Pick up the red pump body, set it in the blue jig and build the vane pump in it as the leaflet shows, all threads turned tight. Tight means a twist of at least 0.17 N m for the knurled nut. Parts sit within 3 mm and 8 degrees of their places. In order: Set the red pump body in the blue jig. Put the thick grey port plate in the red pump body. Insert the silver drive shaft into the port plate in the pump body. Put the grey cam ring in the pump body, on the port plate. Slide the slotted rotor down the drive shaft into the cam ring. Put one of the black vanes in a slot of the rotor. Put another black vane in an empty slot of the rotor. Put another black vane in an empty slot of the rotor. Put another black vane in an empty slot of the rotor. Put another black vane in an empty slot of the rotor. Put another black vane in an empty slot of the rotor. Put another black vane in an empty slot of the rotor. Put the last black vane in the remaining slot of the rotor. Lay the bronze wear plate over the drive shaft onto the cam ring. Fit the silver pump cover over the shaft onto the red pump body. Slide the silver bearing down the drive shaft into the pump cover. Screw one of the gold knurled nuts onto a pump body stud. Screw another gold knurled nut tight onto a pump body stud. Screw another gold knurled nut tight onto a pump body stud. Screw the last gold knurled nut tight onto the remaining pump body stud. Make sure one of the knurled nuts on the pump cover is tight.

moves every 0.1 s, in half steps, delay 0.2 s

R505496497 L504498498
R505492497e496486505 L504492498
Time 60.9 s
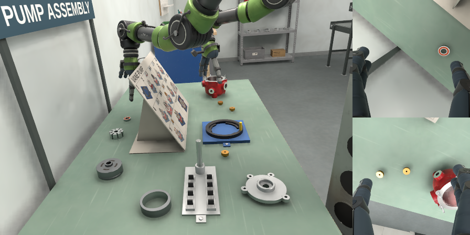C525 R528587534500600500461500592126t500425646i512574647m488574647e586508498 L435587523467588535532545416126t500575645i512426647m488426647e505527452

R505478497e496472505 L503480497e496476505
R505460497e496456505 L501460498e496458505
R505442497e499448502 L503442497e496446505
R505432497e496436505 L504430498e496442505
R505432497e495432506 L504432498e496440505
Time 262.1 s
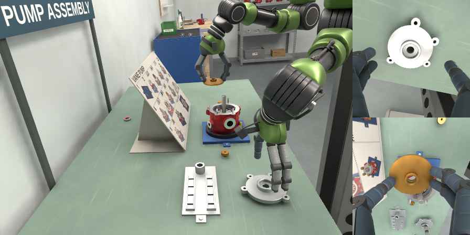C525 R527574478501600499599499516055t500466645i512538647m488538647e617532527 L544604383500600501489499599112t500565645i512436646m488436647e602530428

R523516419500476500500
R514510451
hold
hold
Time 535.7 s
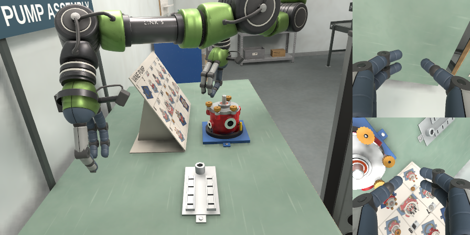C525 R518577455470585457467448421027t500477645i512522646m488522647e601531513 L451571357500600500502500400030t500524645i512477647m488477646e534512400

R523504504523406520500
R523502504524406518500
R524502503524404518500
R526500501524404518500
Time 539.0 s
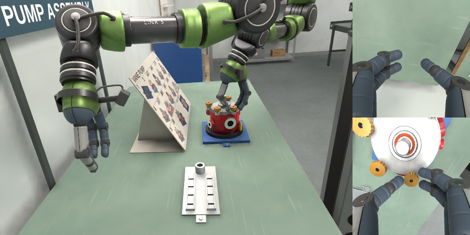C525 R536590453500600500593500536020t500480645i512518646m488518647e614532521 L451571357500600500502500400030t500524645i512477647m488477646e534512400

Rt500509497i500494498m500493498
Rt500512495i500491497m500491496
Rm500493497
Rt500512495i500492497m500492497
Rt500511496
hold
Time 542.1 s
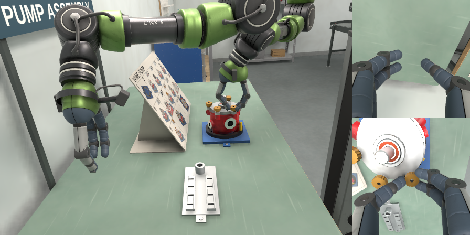C525 R536591453500600500599500490014t500482644i512515646m488513645e611532517 L451571357500600500502500400030t500524645i512477647m488477646e534512400

Rt500498500
Rm500502500
hold
R502498501500498500500t500501500i500501500m500503500
R503498500500488500500t500499501i500502501m500504501
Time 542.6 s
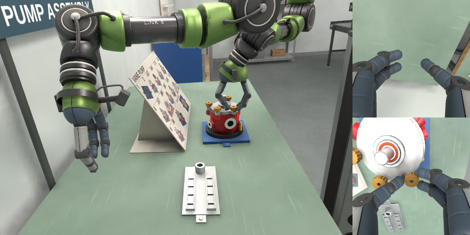C525 R536591453500600500599500490021t500480644i512518646m488517645e611532517 L451571357500600500502500400030t500524645i512477647m488477646e534512400

R503498500500476500500t500498501i500503501m500504501
R503500503500466500500
R502500501499462502500
R502498501499460502500t500499500i500501500m500501500
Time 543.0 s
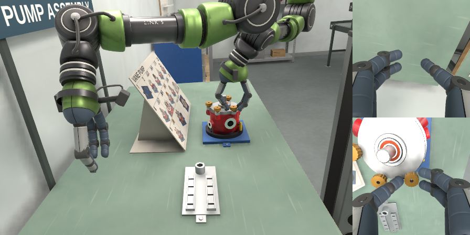C525 R536591453500600500600500500025t500478645i512521646m488521646e612532518 L451571357500600500502500400030t500524645i512477647m488477646e534512400

R502498501499460502500
R502500501500462500500
R502500501500466500500
R503498500500478500500
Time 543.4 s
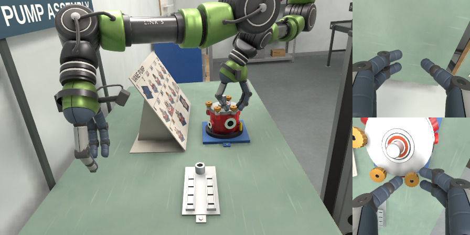C525 R536591453500600500597500523027t500477645i512522646m488521646e613532520 L451571357500600500502500400030t500524645i512477647m488477646e534512400

R502498501499488502500
hold
Rt500503500i500496500m500497500
Rt500504500i500495500m500496500
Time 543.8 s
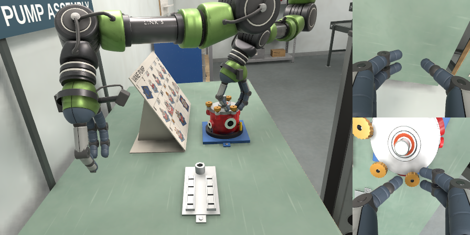C525 R536591453500600500594500533027t500477645i512522646m488521646e614532521 L451571357500600500502500400030t500524645i512477647m488477646e534512400

Rt500504500m500496500
Rt500504500i500495500m500496500
Rt500504500i500495500m500496500
Rt500504500i500500499m500496500
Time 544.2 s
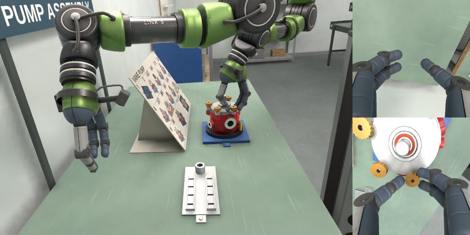C525 R536591453500600500594501533017t500482645i512516647m488517647e614532521 L451571357500600500502500400030t500524645i512477647m488477646e534512400

Rt500510496i500492497m500493497
Rt500520490i500484493m500485493
hold
Rt500516493i500486495m500487495
Rt500519491i500483494m500484494
Rt500522488i500481491m500482492
Rt500525486i500479490m500479491
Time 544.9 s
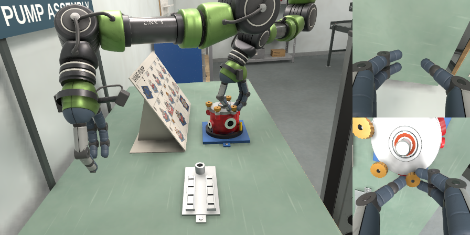C525 R536591453500600500594500533012t500485644i512514646m488515646e614532521 L451571357500600500502500400030t500524645i512477647m488477646e534512400

Rm500480491
hold
R504498501500516500500m500480491
R506498502500544500500
R503498503500554500500
R503496503500542500500
R504496501
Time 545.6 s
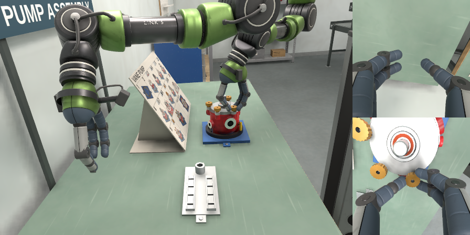C525 R536591453500600500599500517012t500485644i512514645m488514645e613532519 L451571357500600500502500400030t500524645i512477647m488477646e534512400

hold
hold
hold
Rt500520490i500486494m500484493
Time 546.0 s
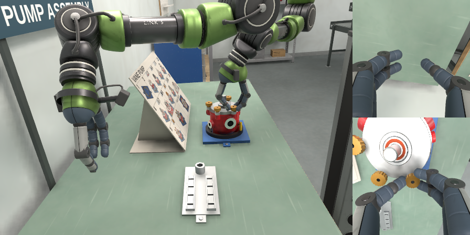C525 R536591454500600500600500508012t500485644i512512645m488515646e612532519 L451571357500600500502500400030t500524645i512477647m488477646e534512400

Rt500507497i500495498m500494498
Rt500499500i500501500m500501500
Rt500498500i500502500m500502500
Rt500498500i500503500m500503500
Rt500498500i500502500m500503500
hold
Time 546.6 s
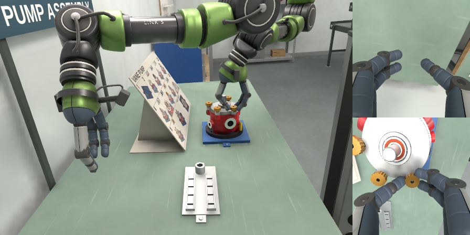C525 R536591453500600500600500508017t500482644i512515646m488517646e612532519 L451571357500600500502500400030t500524645i512477647m488477646e534512400

hold
hold
Rt500501500
Ri500500499
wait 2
R502496501t500497500i500504501m500502500
R503488503t500496500i500505501m500503500
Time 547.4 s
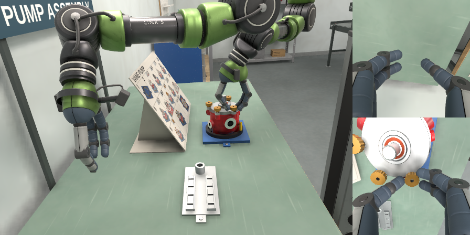C525 R536590453500600500600500508021t500481644i512517645m488520646e612532519 L451571357500600500502500400030t500524645i512477647m488477646e534512400

R503476503t500496501i500505501
R505464504499504502500t500497501
R506448508500526503500m500501501
R510434519499554504500
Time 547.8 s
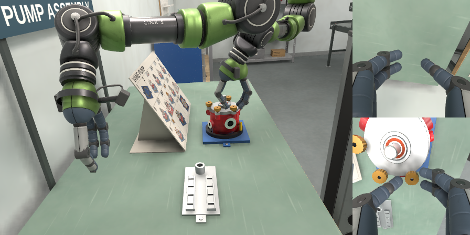C525 R536587453500600500600500507028t500477645i512522646m488522646e612532519 L451571357500600500502500400030t500524645i512477647m488477646e534512400

R512428535500578506500
R516434548499590504500
R516460567499596502500
R512488577498600499500
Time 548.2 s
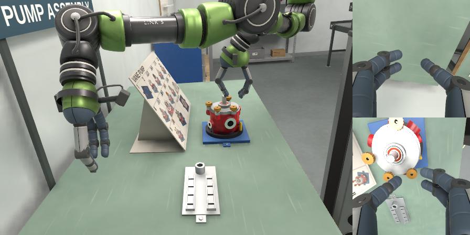C525 R538577458497600500596503471030t500476645i512523646m488523647e612532518 L451571357500600500502500400030t500524645i512477647m488477646e534512400

R505518586500600497500
R497538585500596494500
R492546573500582494500
R490544555501566496500
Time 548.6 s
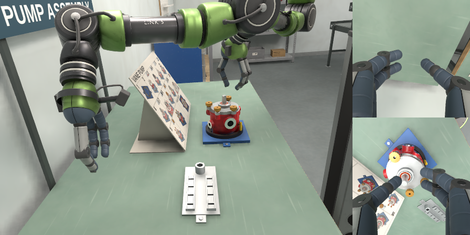C525 R539577471498600499565501424030t500476645i512523646m488523647e612532519 L451571357500600500502500400030t500524645i512477647m488477646e534512400

R494530532501540498500
R497514516
hold
R503500503500502500500
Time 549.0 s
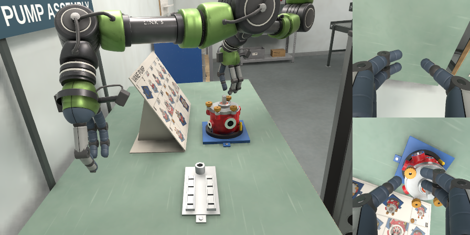C525 R537583478500600500540500408030t500476645i512523646m488523647e610532518 L451571357500600500502500400030t500524645i512477647m488477646e534512400

hold
hold
R505478504500496500500t500491500i500509500m500508499
R512458511500488500500t500483500i500517500m500517499
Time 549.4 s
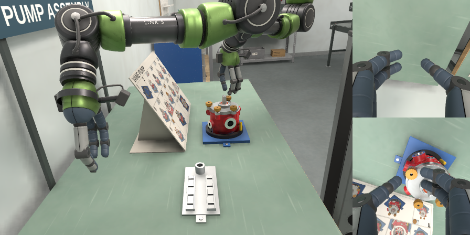C525 R537583478500600500539500408030t500475645i512523646m488523647e610532518 L451571357500600500502500400030t500524645i512477647m488477646e534512400

R537444527500472500500t500477500i500524500m500523500
R564444548500456500500i500518500m500518500
R587454565500450500500
R593466570502450501500
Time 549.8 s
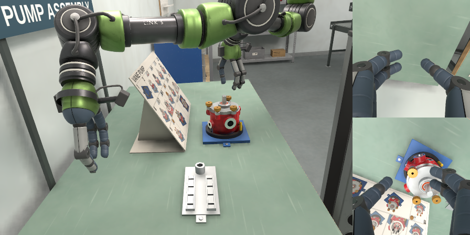C525 R541576481500600500551500414073t500454646i512544647m488544647e615532522 L451571357500600500502500400030t500524645i512477647m488477646e534512400

R582478561502458501500
R563486547500470500500
R537492527500482500500
hold
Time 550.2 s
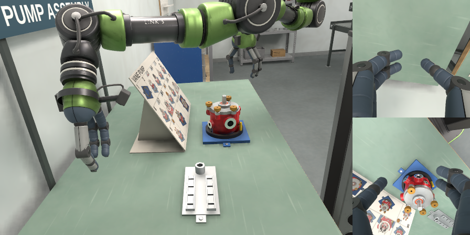C525 R555571492500600500571500430079t500451645i512548646m488548646e631530536 L451571357500600500502500400030t500524645i512477647m488477646e534512400

hold
hold
hold
hold
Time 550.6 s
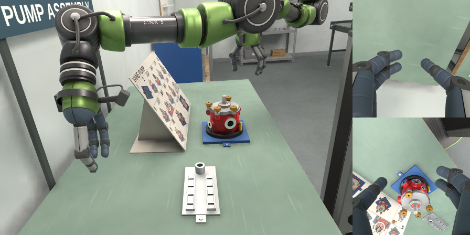C525 R557571493500600500574500432079t500451645i512548646m488548646e633530538 L451571357500600500502500400030t500524645i512477647m488477646e533512400

hold
hold
R502502501
hold
hold
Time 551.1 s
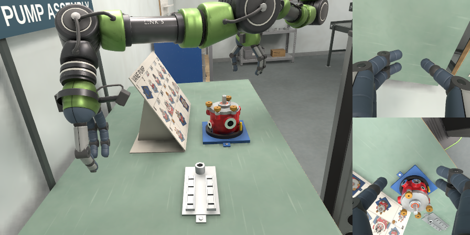C525 R557571493500600500573500432079t500451645i512548646m488548646e633530538 L451571357500600500502500400030t500524645i512477647m488477646e534512400

hold
hold
hold
hold
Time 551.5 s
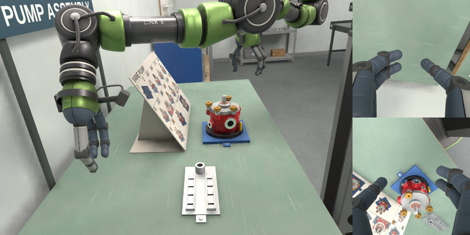C525 R557571493500600500573500432079t500451645i512548646m488548646e633530538 L451571357500600500502500400030t500524645i512477647m488477646e534512400

hold
hold
hold
hold
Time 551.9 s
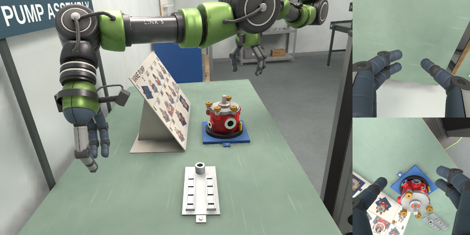C525 R557571493500600500573500432079t500451645i512548646m488548646e633530538 L451571357500600500502500400030t500524645i512477647m488477646e534512400

done
